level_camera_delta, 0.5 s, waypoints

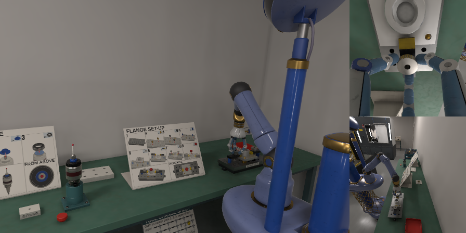R 387 535 1452, -1 100 0, -1 0 -100, 34, tips 0 -26 145, 20 13 146, -21 15 146. Base. Camera 641, 1 23 97, 100 -5 0

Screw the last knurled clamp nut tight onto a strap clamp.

R500500500501421499504t500498500i503501499m498500500 B500500500
